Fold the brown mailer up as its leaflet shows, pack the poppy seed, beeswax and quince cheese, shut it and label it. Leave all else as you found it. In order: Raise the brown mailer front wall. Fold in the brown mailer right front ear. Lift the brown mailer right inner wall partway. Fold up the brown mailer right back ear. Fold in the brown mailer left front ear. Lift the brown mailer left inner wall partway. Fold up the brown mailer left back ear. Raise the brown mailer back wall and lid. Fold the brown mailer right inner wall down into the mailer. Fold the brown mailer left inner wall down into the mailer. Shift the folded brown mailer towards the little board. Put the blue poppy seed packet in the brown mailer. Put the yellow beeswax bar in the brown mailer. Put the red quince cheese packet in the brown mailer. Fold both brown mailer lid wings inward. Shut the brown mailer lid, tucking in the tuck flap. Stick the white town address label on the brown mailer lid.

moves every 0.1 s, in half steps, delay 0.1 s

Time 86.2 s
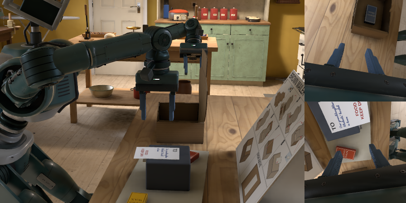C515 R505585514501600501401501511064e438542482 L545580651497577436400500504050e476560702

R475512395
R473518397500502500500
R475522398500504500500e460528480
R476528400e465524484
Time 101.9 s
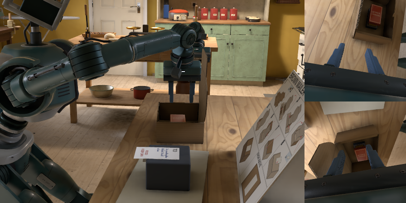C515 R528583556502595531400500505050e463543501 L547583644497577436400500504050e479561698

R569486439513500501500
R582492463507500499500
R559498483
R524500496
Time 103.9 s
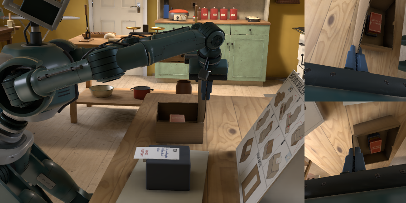C515 R544582558501593537400499507002e473545515 L548583633495577436400499506002e482560692

R487500504501536499500e470482459 L484500499500462500500
R480500506500554497500 L476502496500446497500
R476500510500566494500 L470502493499434496500
R473502513501572493500 L466504489499428493500
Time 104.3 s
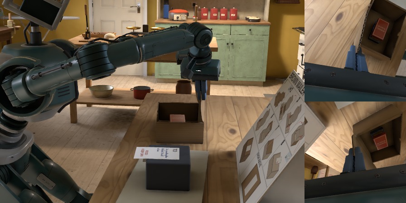C515 R540582559518592534410501544002e465541505 L543583633523576439406502467002e472561708

R473502515503572492500 L466506486499428493500e457476545
R475504517504568490500 L469508483497432492500e473466521
R476504518504566490500 L472508480496434490500e490474504
R477506520506566489500 L475510477493434490500e513496484
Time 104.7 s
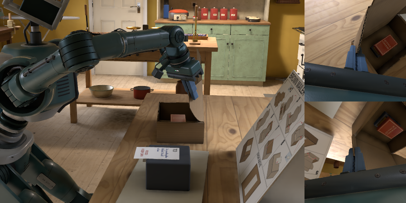C515 R535582562538590523439505579002e458535500 L537583630553572455431506428002e466557715

R482506521507568487500 L479510476492432489500e533500465
R483508523509566486500 L482512476490434487500
R483510523511564483500 L483512475489436486500
R483510520511556480500 L484512479489444480500
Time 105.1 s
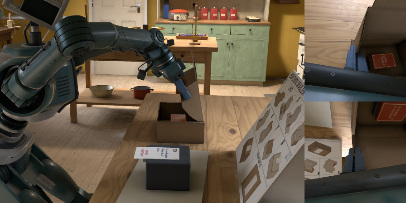C515 R530584567557582503491503600002e455524507 L532586624578561487481503402002e474555705

R486512514511544477500 L487514484489456477500
R483518508507526470500 L486518491492474472500
R480524503501510465500 L484524499496490465500e513520482
R479528499499502462500e510512499 L484526501499498462500
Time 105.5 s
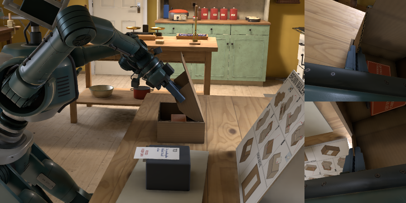C515 R527587569571571494511498599002e455521511 L529589621589546500501497400002e479558697

R482528499499502465500e524530496 L487524501500498463500
R486524500499502470500e528532500 L490520501500498469500
R489520500499502476500e524522507 L493516501500500475500
R493512499500502486500 L496508501500500486500
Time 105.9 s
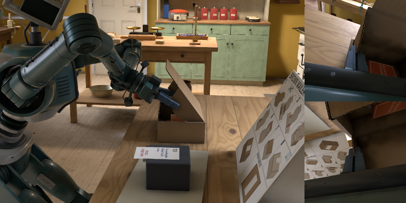C515 R523592570586550493510496599002e459525511 L527594622598521499500495400002e481564695

R497506500
hold
L500498500500498500500
hold
hold
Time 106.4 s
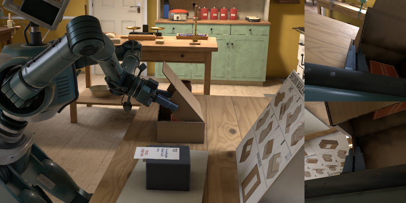C515 R522593570588547493510495599002e460527511 L526595622598517499500495400002e481565694

R501502499500500500518
hold
hold
hold
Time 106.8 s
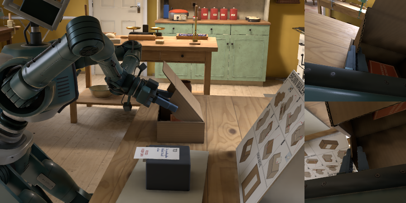C515 R522593570588547494510495599016e460527511 L526595622598518499500495400002e481565694

R497498500500502503500
R469484500499498518500
R439470496496492535504e441456472
R441464477489484548500e418452457
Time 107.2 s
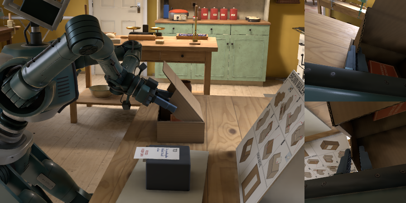C515 R520592570585552493510496599020e458525510 L526595622598518499500495400002e481565694

R463468457483476557500e420474448
R483466449480468557508e446510443
R494462449479462552500e483540446
R503458452477458548510e510544465
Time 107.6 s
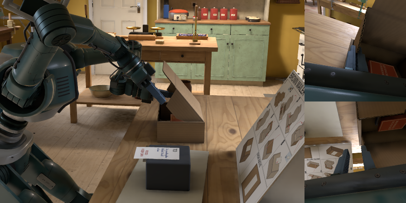C515 R511583561557582498489510599032e443523497 L526595622598518499500495400002e481565694

R510444467474446540500
R518426487472432531512
R523418506470424524500
R527422518473422521510
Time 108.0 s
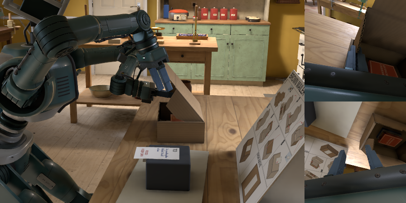C515 R513572555535594500451518585051e446525497 L526594622598518499500495400002e481565694

R528440548477426517500
R528462579482430516506
R528480599484436513500
R527494603489444511503e549496603
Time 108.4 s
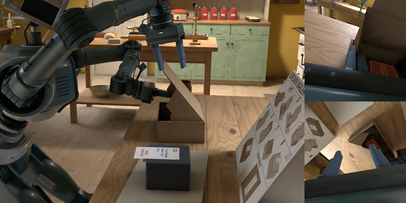C515 R519558565521598500412519543067e457522512 L526595622598518499500495400002e481565694

R521522589493454513500
R515548569496464516500
R501556538497480514500
R483550514500494511500 L501498499
